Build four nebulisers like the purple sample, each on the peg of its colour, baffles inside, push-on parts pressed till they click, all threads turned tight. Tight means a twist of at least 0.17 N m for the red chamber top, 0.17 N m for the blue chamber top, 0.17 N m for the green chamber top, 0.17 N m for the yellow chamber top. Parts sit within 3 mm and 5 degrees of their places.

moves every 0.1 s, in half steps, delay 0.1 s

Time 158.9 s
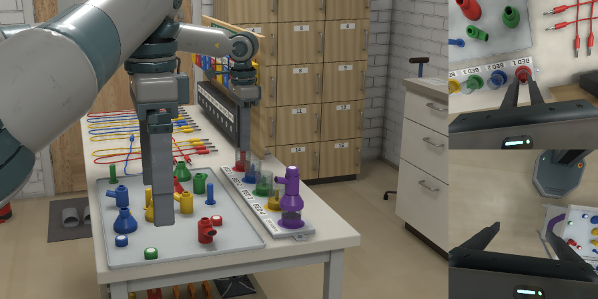C518 R477575424500600500477500597128e448532348 L511618610500600500477500597024e427540623

L481458460
L472472435e496476500
L463488412
L457500394
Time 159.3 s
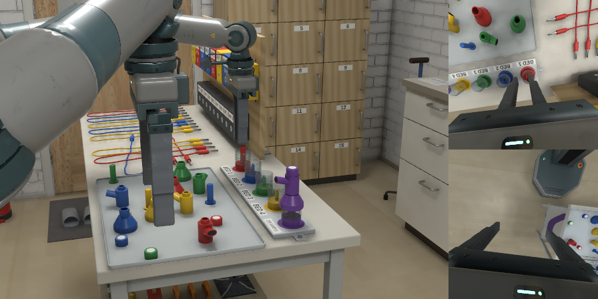C518 R477575424500600500477500597128e448532348 L509611604500600500477500597029e426536624

L454504385500500500500
L451508381
L451508381
L449508381
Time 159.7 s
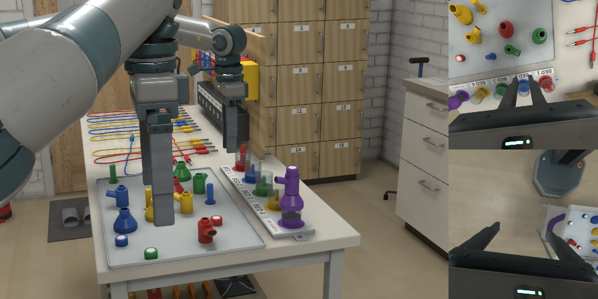C518 R477575424500600500477500597128e448532348 L501611584500600501477499597029e426534623

L452508389e527496473
L458506402e525492473
L469506427
L480508454
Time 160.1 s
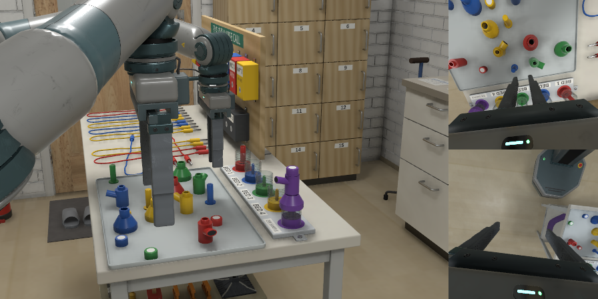C518 R477575424500600500477500597128e448532348 L493613564500600501477499597029e430533620

L489514477
L493516491
L496514499
hold
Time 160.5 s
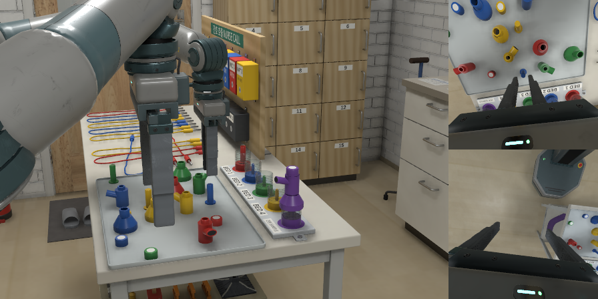C518 R477575424500600500477500597128e448532348 L491615558500600501477499597029e432533617

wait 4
L498500502
hold
hold
hold
L496506502
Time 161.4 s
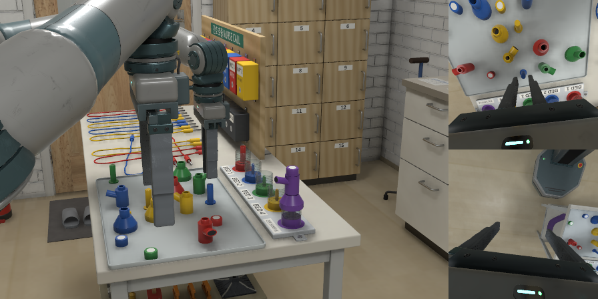C518 R477575424500600500477500597128e448532348 L491617558500600500477500597029e432534618

L496514500
L496528500
L498536500
L498536502
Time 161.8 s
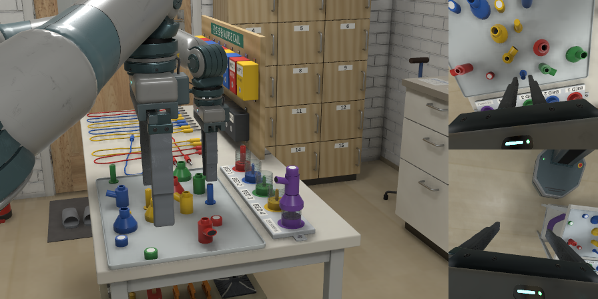C518 R477575424500600500477500597128e448532348 L490619558500600500477500597029e432535618

L498526500
L498514500
hold
hold
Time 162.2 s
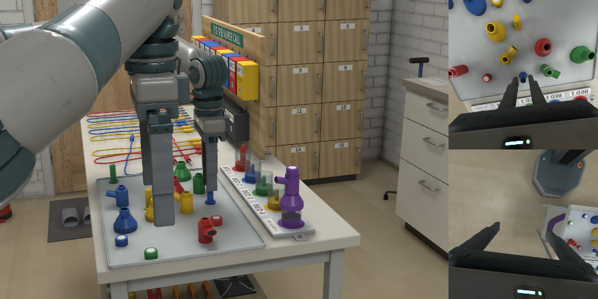C518 R477575424500600500477500597128e448532348 L490625558500600500477500597029e432539618

hold
L498498500500500500472
hold
hold
hold
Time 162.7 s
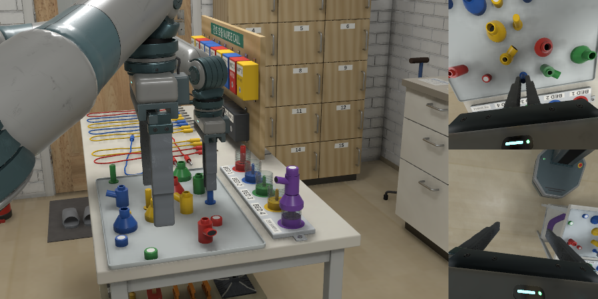C518 R477575424500600500477500597128e448532348 L491625558500600500477500597013e432539617

L496492502
L498482502
L503464508
L512446517
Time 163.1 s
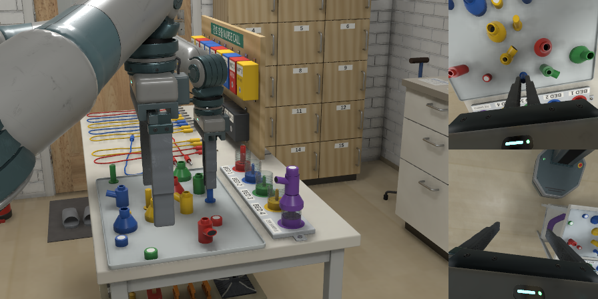C518 R477575424500600500477500597128e448532348 L490623558500600500477500597013e432538618

L526438535
L543442555
L557450570e498480498
L566454580
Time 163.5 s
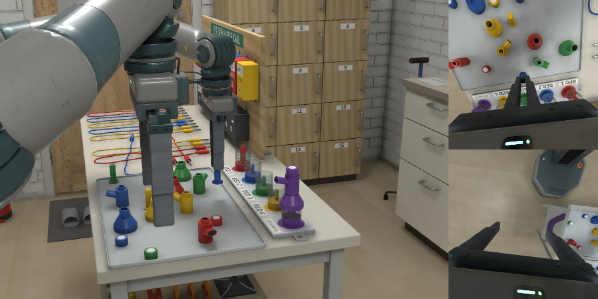C518 R477575424500600500477500597128e448532348 L496613565500600500477500597013e431534618

L569456586
L571460588
L566468580
L557482570
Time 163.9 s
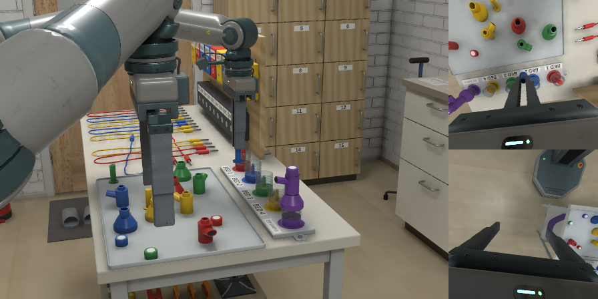C518 R477575424500600500477500597128e448532348 L509606580499600500477500597013e432532617

L541496551
L524508533
L512516517
L503518508
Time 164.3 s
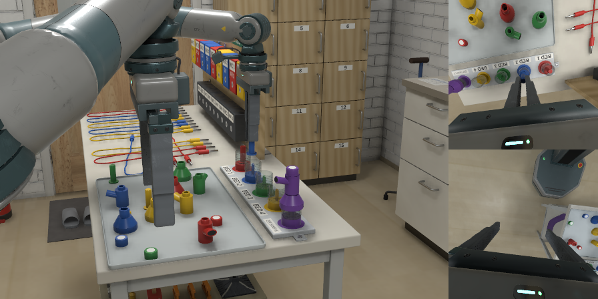C518 R477575424500600500477500597128e448532348 L516605588499600500477500597013e435533614

L498514502
hold
L498502500
hold
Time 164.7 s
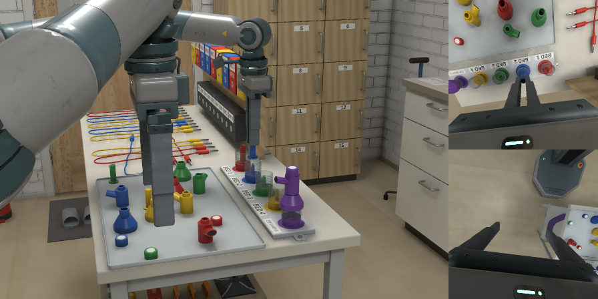C518 R477575424500600500477500597128e448532348 L517608589500600500477500597013e435534614

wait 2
L498508500
L498518500498500498500
L498528500
L498528500
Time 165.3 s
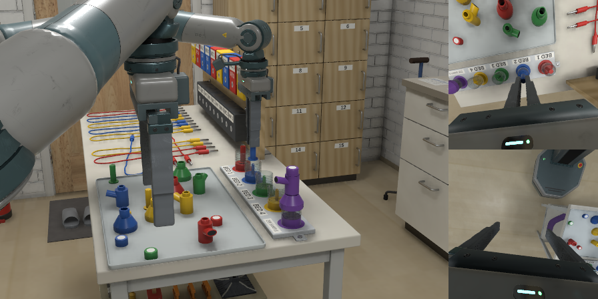C518 R477575424500600500477500597128e448532348 L517610589500600500477500597013e435536614

L498532500
L498532500
L498528500
L498522500
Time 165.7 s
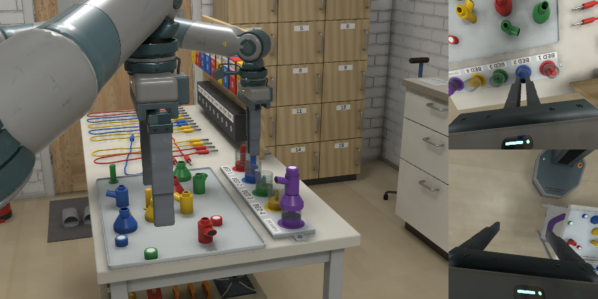C518 R477575424500600500477500597128e448532348 L517615589500600499477501597013e435539614

hold
hold
hold
L496498500500500500510
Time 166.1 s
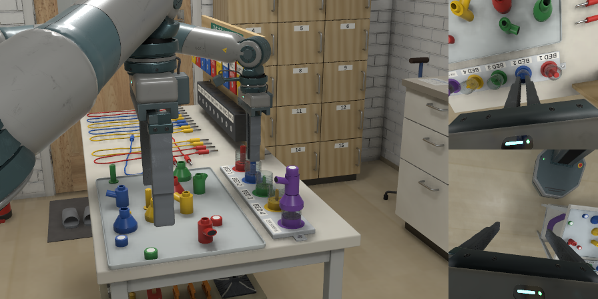C518 R477575424500600500477500597128e448532348 L517618589500600499477501597013e436540614

hold
hold
L498498500
L498496500
L498486500
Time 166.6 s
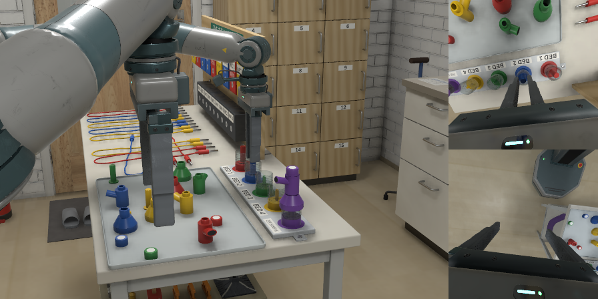C518 R477575424500600500477500597128e448532348 L517618589500600500477500597023e436540614

L496474500500500500505
L484460502
L468454502e484470516
L440462503
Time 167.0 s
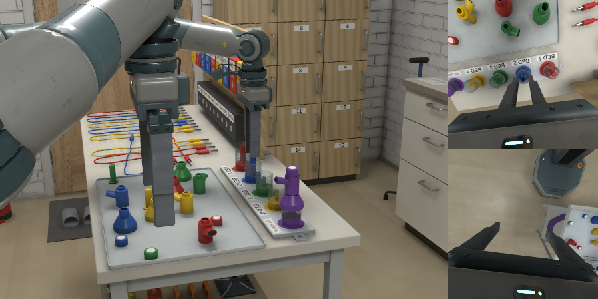C518 R477575424500600500477500597128e448532348 L516614589500600500477500597028e435538615

L414478505
L390494508
L378500507
L372504508
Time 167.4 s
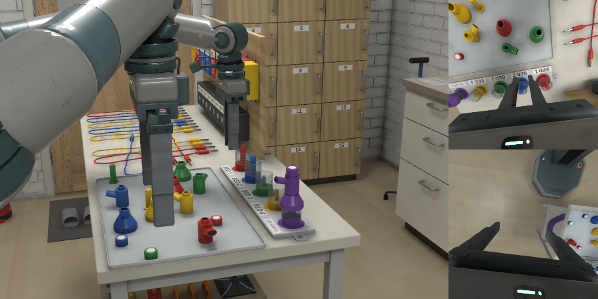C518 R477575424500600500477500597128e448532348 L501610590501600500477500597028e425534624

L370504506e413498563
L370504506e412496557
L368504506
L368504506
